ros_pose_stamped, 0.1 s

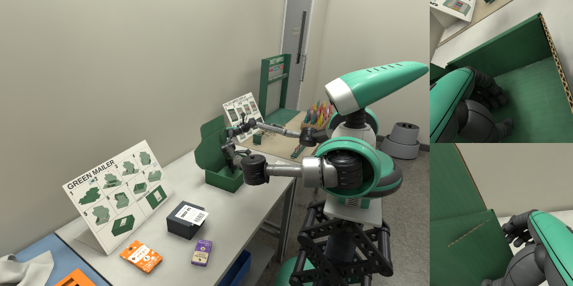R 676 -130 148, 11 85 -51, 99 -12 1, 64, tips 16 4 124, 21 84 126, 4 84 125, -12 85 121, -28 87 109. L 564 -91 16, -1 -1 -100, -29 96 -1, 22, tips 16 -30 122, 21 -66 124, 4 -69 124, -12 -73 122, -28 -75 109. Base. Camera 54 989 758, 46 -78 -43, -86 -50 -1
right_pose: {position: {x: 0.6765, y: -0.1304, z: 0.1480}, orientation: {x: -0.648, y: -0.578, z: -0.375, w: 0.324}}
right_gripper: {position: 0.0644}
right_thumb: {thumb_x: 0.0155, thumb_y: 0.0043, thumb_z: 0.1239}
right_index: {index_x: 0.0214, index_y: 0.0838, index_z: 0.1258}
right_middle: {middle_x: 0.0044, middle_y: 0.0838, middle_z: 0.1253}
right_ring: {ring_x: -0.0121, ring_y: 0.0846, ring_z: 0.1211}
right_little: {little_x: -0.0276, little_y: 0.0867, little_z: 0.1090}
left_pose: {position: {x: 0.5643, y: -0.0906, z: 0.0157}, orientation: {x: 0.145, y: -0.989, z: 0.005, w: 0.004}}
left_gripper: {position: 0.0219}
left_thumb: {thumb_x: 0.0155, thumb_y: -0.0304, thumb_z: 0.1221}
left_index: {index_x: 0.0207, index_y: -0.0659, index_z: 0.1237}
left_middle: {middle_x: 0.0044, middle_y: -0.0687, middle_z: 0.1238}
left_ring: {ring_x: -0.0124, ring_y: -0.0727, ring_z: 0.1219}
left_little: {little_x: -0.0276, little_y: -0.0746, little_z: 0.1092}
base: {forward: 0.0000, left: 0.0000, turn_left: 0.000}

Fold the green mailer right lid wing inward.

right_pose: {position: {x: 0.6457, y: -0.1483, z: 0.1466}, orientation: {x: -0.650, y: -0.576, z: -0.376, w: 0.324}}
right_gripper: {position: 0.0589}
right_thumb: {thumb_x: 0.0175, thumb_y: 0.0103, thumb_z: 0.1249}
right_middle: {middle_x: 0.0044, middle_y: 0.0839, middle_z: 0.1253}
right_little: {little_x: -0.0275, little_y: 0.0865, little_z: 0.1087}
left_pose: {position: {x: 0.5631, y: -0.0888, z: 0.0016}, orientation: {x: 0.144, y: -0.989, z: 0.001, w: 0.006}}
left_gripper: {position: 0.0323}
left_thumb: {thumb_x: 0.0155, thumb_y: -0.0241, thumb_z: 0.1242}
left_index: {index_x: 0.0208, index_y: -0.0699, index_z: 0.1249}
left_middle: {middle_x: 0.0044, middle_y: -0.0709, middle_z: 0.1248}
left_ring: {ring_x: -0.0125, ring_y: -0.0732, ring_z: 0.1219}
left_little: {little_x: -0.0274, little_y: -0.0752, little_z: 0.1092}
base: {forward: 0.0001, left: 0.0000, turn_left: 0.000}
